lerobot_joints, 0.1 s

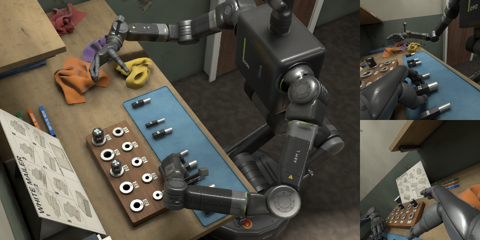R joints 24 41 -1 87 -65 61 -172, 521 -256 146, -5 97 -23, 99 9 14, 96, tips 15 -12 123, 21 106 124, 4 106 125, -13 107 122, -28 104 102. L joints 53 45 -55 84 121 -82 -50, 400 148 25, -48 -29 -83, -12 96 -26, 27, tips 15 -24 125, 24 -65 126, 6 -67 125, -10 -40 66, -22 -39 59. Torso joints 241. Base. Camera 752 881 1227, -27 -59 -76, -92 38 3
{"right_j1.pos": 24.3, "right_j2.pos": 41.4, "right_j3.pos": -1.4, "right_j4.pos": 87.0, "right_j5.pos": -65.0, "right_j6.pos": 60.7, "right_j7.pos": -172.4, "right_grip.pos": 100, "right_thumb_x.pos": 15.0, "right_thumb_y.pos": -12.0, "right_thumb_z.pos": 123.1, "right_index_x.pos": 21.1, "right_index_y.pos": 105.7, "right_index_z.pos": 124.2, "right_middle_x.pos": 4.0, "right_middle_y.pos": 106.3, "right_middle_z.pos": 125.3, "right_ring_x.pos": -12.5, "right_ring_y.pos": 106.7, "right_ring_z.pos": 121.6, "right_little_x.pos": -28.2, "right_little_y.pos": 104.4, "right_little_z.pos": 102.2, "left_j1.pos": 52.8, "left_j2.pos": 44.7, "left_j3.pos": -54.5, "left_j4.pos": 84.4, "left_j5.pos": 120.7, "left_j6.pos": -82.0, "left_j7.pos": -50.4, "left_grip.pos": 28, "left_thumb_x.pos": 15.5, "left_thumb_y.pos": -24.4, "left_thumb_z.pos": 124.6, "left_index_x.pos": 24.1, "left_index_y.pos": -64.5, "left_index_z.pos": 125.9, "left_middle_x.pos": 6.1, "left_middle_y.pos": -67.3, "left_middle_z.pos": 125.4, "left_ring_x.pos": -10.2, "left_ring_y.pos": -39.9, "left_ring_z.pos": 66.1, "left_little_x.pos": -21.7, "left_little_y.pos": -39.4, "left_little_z.pos": 59.2, "t1.pos": 241.4, "forward.pos": 0.0, "left.pos": 0.0, "turn_left.pos": 0.0}

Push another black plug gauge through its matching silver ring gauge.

{"right_j1.pos": 24.4, "right_j2.pos": 41.4, "right_j3.pos": -1.4, "right_j4.pos": 87.1, "right_j5.pos": -65.0, "right_j6.pos": 60.7, "right_j7.pos": -172.4, "right_grip.pos": 100, "right_thumb_x.pos": 14.9, "right_thumb_y.pos": -12.0, "right_thumb_z.pos": 123.1, "right_index_x.pos": 21.1, "right_index_y.pos": 105.6, "right_index_z.pos": 124.3, "right_middle_x.pos": 3.9, "right_middle_y.pos": 106.3, "right_middle_z.pos": 125.3, "right_ring_x.pos": -12.6, "right_ring_y.pos": 106.7, "right_ring_z.pos": 121.6, "right_little_x.pos": -28.2, "right_little_y.pos": 104.3, "right_little_z.pos": 102.2, "left_j1.pos": 52.8, "left_j2.pos": 44.7, "left_j3.pos": -54.5, "left_j4.pos": 84.4, "left_j5.pos": 120.7, "left_j6.pos": -82.0, "left_j7.pos": -50.3, "left_grip.pos": 10, "left_thumb_x.pos": 16.0, "left_thumb_y.pos": -40.9, "left_thumb_z.pos": 120.1, "left_index_x.pos": 22.5, "left_index_y.pos": -57.1, "left_index_z.pos": 122.9, "left_middle_x.pos": 6.1, "left_middle_y.pos": -58.8, "left_middle_z.pos": 122.4, "left_ring_x.pos": -10.2, "left_ring_y.pos": -39.9, "left_ring_z.pos": 64.1, "left_little_x.pos": -20.7, "left_little_y.pos": -39.4, "left_little_z.pos": 57.2, "t1.pos": 241.3, "forward.pos": 0.0, "left.pos": 0.0, "turn_left.pos": 0.0}
